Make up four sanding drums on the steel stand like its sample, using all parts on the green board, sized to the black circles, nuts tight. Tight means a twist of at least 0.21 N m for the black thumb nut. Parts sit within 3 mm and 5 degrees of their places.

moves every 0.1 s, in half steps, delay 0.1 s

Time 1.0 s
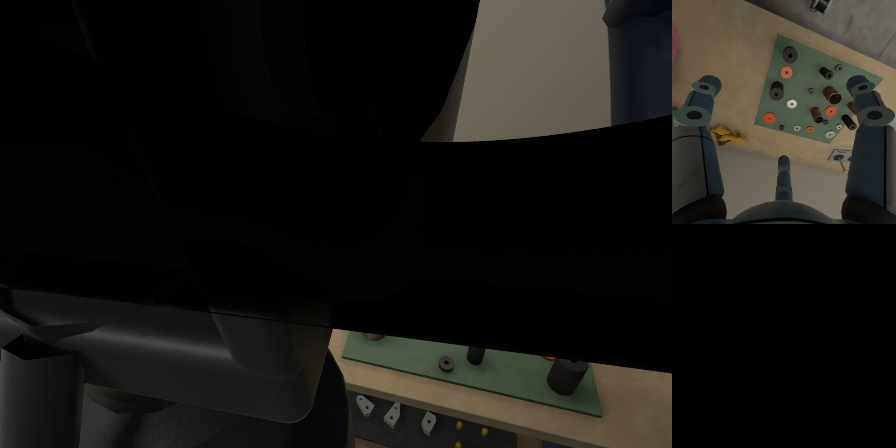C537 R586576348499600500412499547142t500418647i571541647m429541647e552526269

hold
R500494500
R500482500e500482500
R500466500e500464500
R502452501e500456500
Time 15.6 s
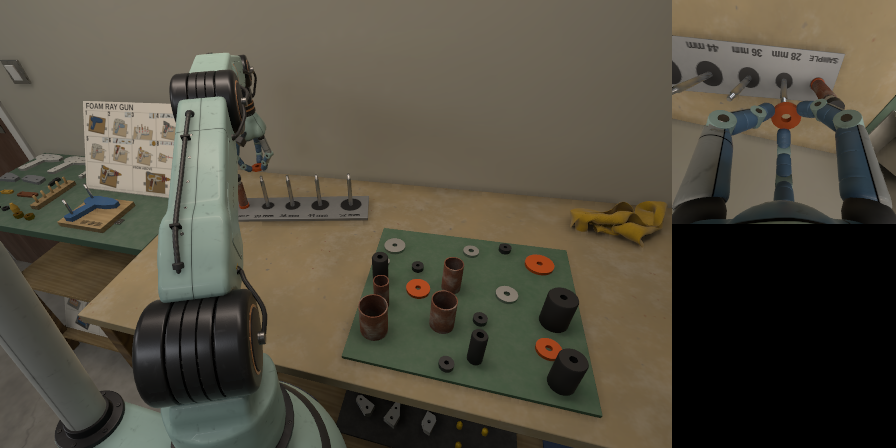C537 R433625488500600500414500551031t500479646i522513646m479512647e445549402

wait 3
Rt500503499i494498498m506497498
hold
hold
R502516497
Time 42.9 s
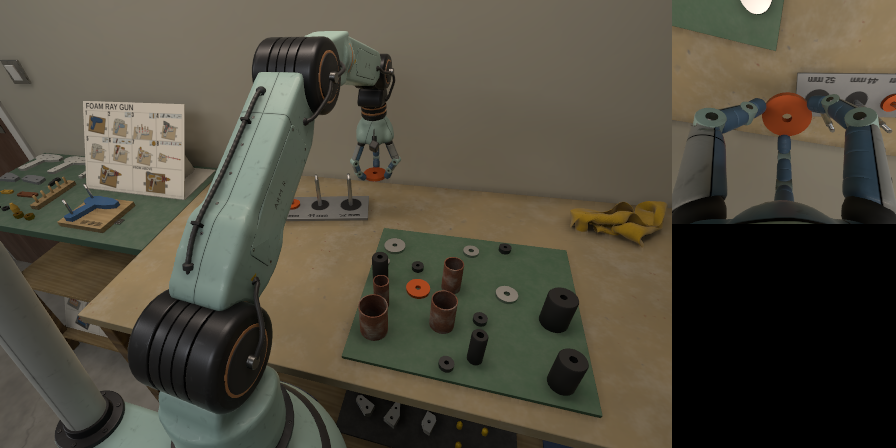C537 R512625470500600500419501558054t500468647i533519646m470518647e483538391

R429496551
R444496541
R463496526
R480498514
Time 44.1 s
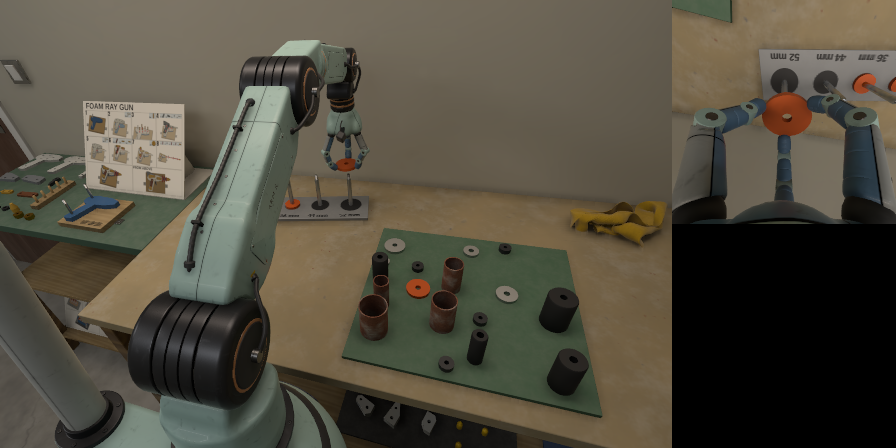C537 R496624481500600500419500558054t500468647i533519646m470518647e475545398

R505532499
R504532500
R502522501i493497499m506495498
R500518500
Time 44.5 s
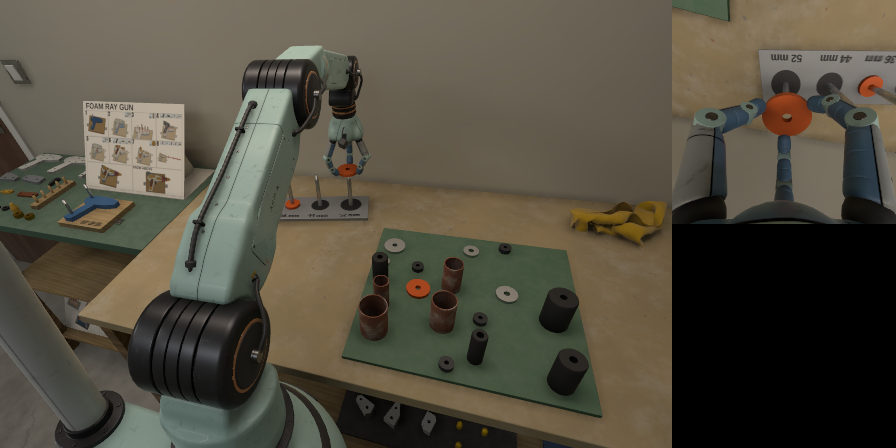C537 R497629481500600500419500558054t500468647i533519646m470518647e476547399

R500520500
R500524500
R500530500
R500544500
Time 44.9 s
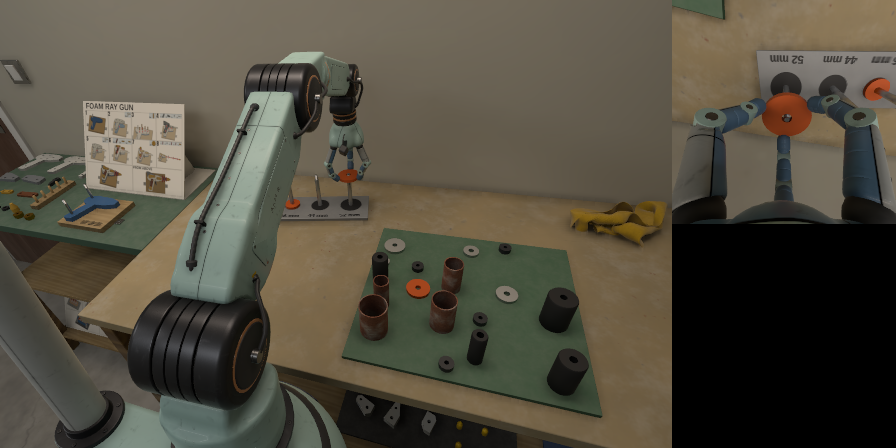C537 R497634481500600500419500558054t500468647i533519647m469517647e476549400

R500562500
R500574500
R500578500
R500560500
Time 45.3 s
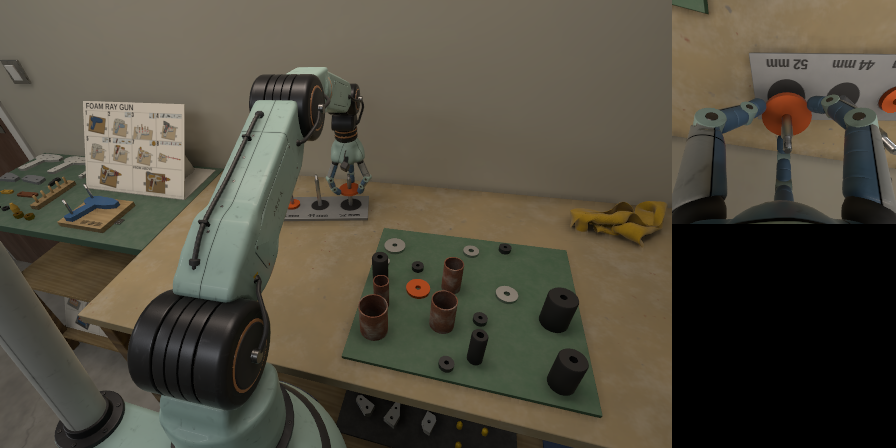C537 R497647481500600499419500558054t500468647i533519647m469517647e476554402

R500538500
R500522500
R500514500
hold
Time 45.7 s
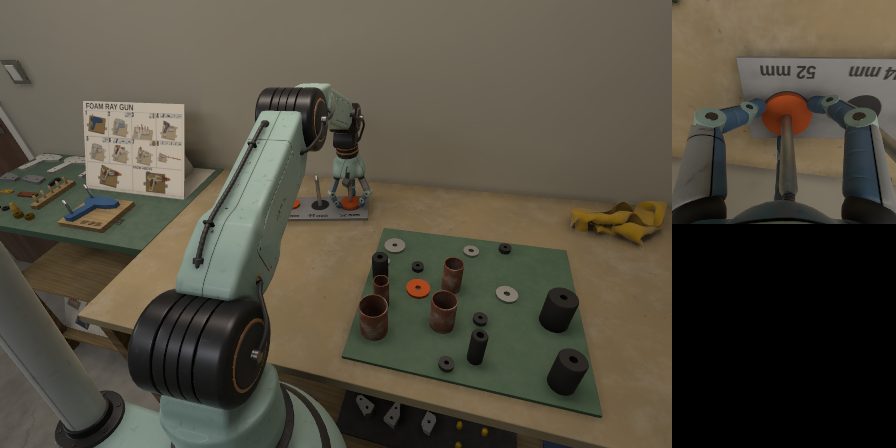C537 R497656481500600500419500558054t500468647i533519647m469517647e477559404

Ri494496498m507497498
hold
hold
Rt500503499i497498499m503498499
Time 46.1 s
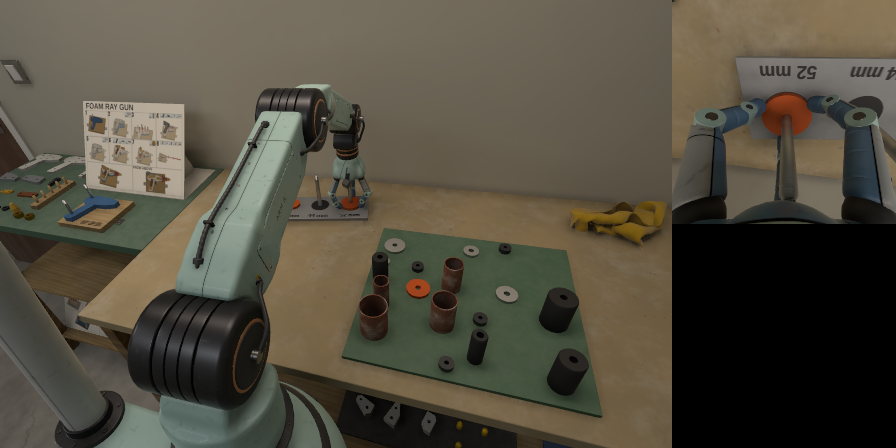C537 R497657481500600500419500558054t500468647i533519646m469518647e477559404

R500502500t500499500i499500500m500499500
R500500500t500498500i502501500m498501500
R500496500t500496500i503502500m496502500
R500488500t500489500i508505500m492504500
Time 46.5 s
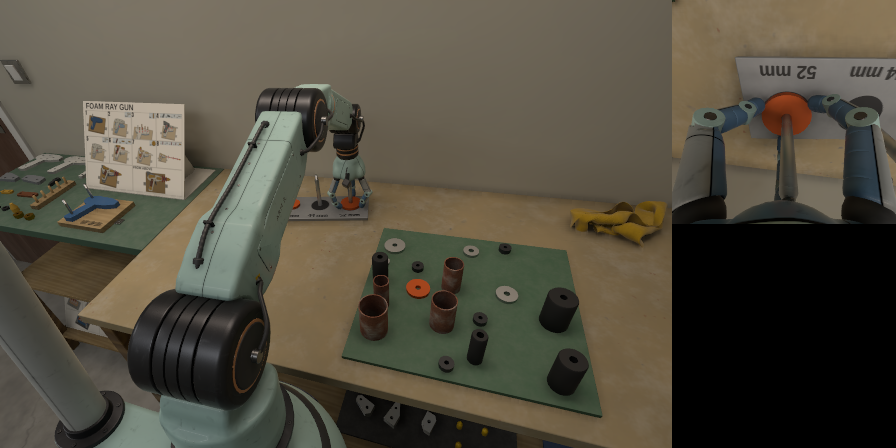C537 R497656481500600500419500558057t500466647i534520646m468518647e477559404

R500476500t500490500i505503500m494503500
R500458500i501501500
R500440500t500498500i499499500m499501500
R500420500
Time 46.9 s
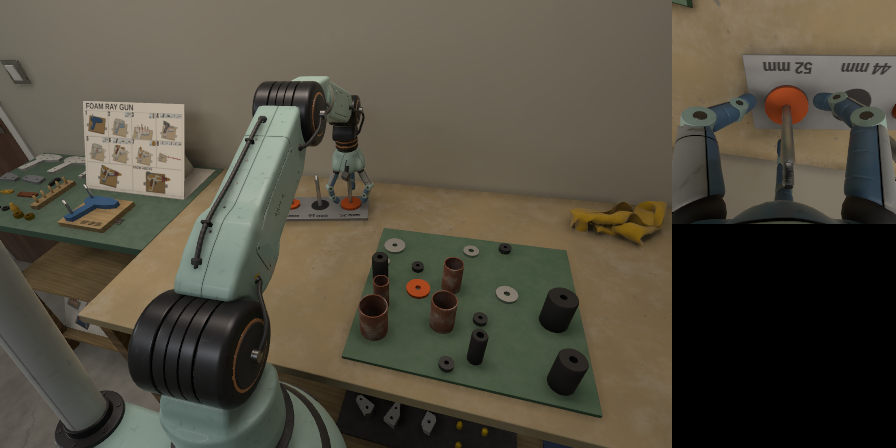C537 R497650481500600500419500558072t500456647i539523646m462521647e477556402

R502404497
R512404484
R527416467
R545448445
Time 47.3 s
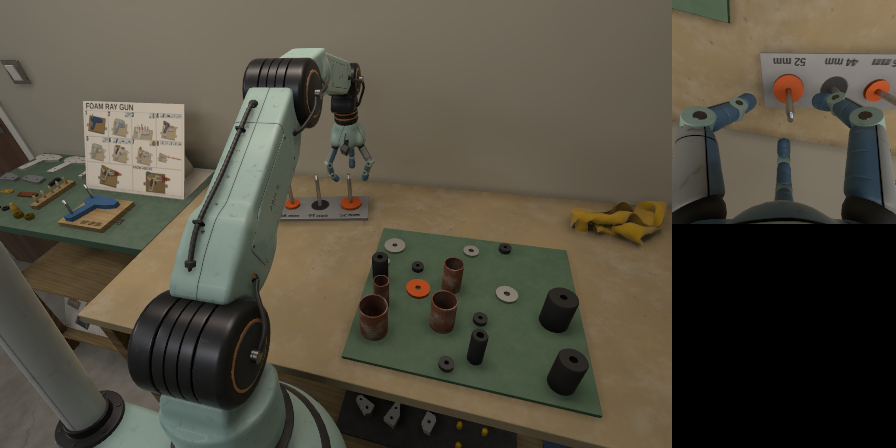C537 R499630478500600500419500558072t500456647i538522647m462522647e476546398

R561482427
R569502418
R569506418
R567506417
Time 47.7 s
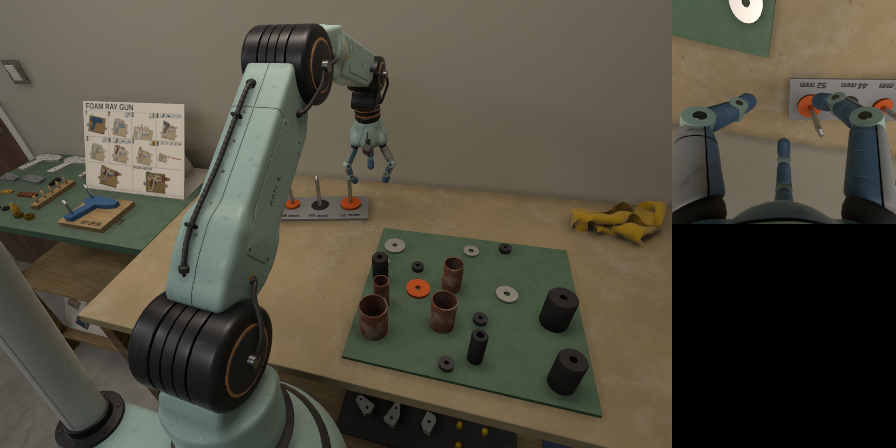C537 R512626463500600500419500558072t500456647i538522647m462522647e481534388

R567506417
R568508420
R568508420
R567506417
